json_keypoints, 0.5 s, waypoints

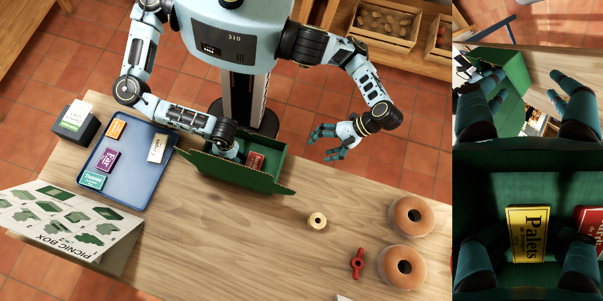R 353 87 880, 0 1 -100, -1 100 1, 62, tips 18 -39 131, 19 40 131, -19 40 131, -19 -38 131. L 247 377 970, 35 -57 -74, 25 82 -51, 67, tips 19 42 131, 19 -42 131, -19 -42 131, -19 42 131. Base. Camera 692 250 1960, -31 -15 -94, -35 94 -3
{"right": {"points": [352.8, 86.2, 999.5, 353.1, 45.9, 879.3, 352.2, 127.9, 879.8], "thumb": [18.2, -38.5, 130.9], "index": [18.6, 39.6, 131.3], "middle": [-18.6, 40.1, 131.2], "ring": [-18.6, -37.6, 131.3]}, "left": {"points": [204.0, 445.4, 1058.6, 257.3, 412.8, 947.3, 235.7, 341.1, 992.1], "thumb": [18.6, 42.0, 131.3], "index": [18.6, -41.5, 131.0], "middle": [-18.6, -42.1, 131.2], "ring": [-18.6, 41.6, 131.2]}, "base": [0.0, 0.0, 0.000]}

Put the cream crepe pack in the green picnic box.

{"right": {"points": [352.7, 86.2, 1029.2, 353.0, 41.3, 909.0, 352.1, 132.4, 909.5], "thumb": [18.2, -44.3, 130.8], "index": [18.6, 44.1, 131.2], "middle": [-18.6, 44.6, 131.0], "ring": [-18.6, -44.0, 131.1]}, "left": {"points": [203.9, 445.3, 1058.6, 257.5, 413.1, 947.1, 235.6, 340.8, 992.2], "thumb": [18.7, 42.0, 131.0], "index": [18.6, -41.6, 131.1], "middle": [-18.6, -42.7, 131.1], "ring": [-18.6, 41.2, 131.2]}, "base": [-0.1, 0.2, 0.000]}
